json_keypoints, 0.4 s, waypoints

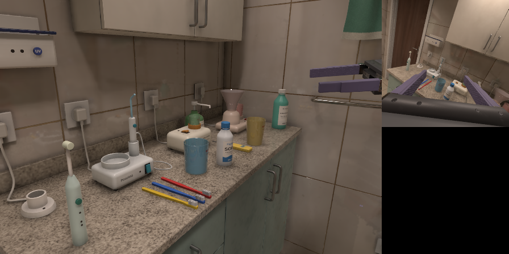R 391 75 311, 39 91 -10, 91 -37 19, 119. Camera -219 492 374, 95 -13 -28, -14 -99 0
{"arm": {"points": [343.8, -34.4, 323.3, 327.9, 101.0, 297.9, 454.4, 49.3, 323.8]}}

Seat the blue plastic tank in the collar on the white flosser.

{"arm": {"points": [417.9, 76.1, 352.7, 446.8, 202.1, 318.4, 538.3, 128.0, 326.4]}}
